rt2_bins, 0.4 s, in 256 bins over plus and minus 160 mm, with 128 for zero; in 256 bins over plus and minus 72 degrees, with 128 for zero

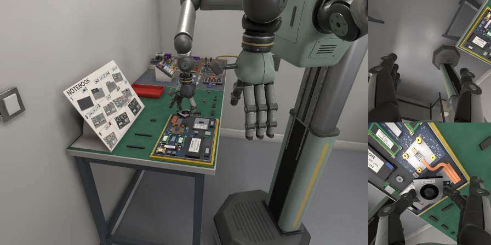R 445 -161 88, 0 0 -100, 53 -85 0, 53, tips 0 -36 145, 23 86 142, 0 34 147, -23 77 145. L 397 362 359, 0 0 -100, 1 -100 0, 126, tips 0 76 145, 23 -74 147, 0 -74 147, -23 -74 147. Base. Camera 615 798 620, -14 -84 -52, -99 17 0

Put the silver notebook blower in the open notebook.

0 132 117 118 128 128 100 179 128 128 128 128 128 128 128 128 128 128 128 128 128 128 128 128 128 128 0 128 128 128 128 128 128 128 128 128 128 128 128 128 128 128
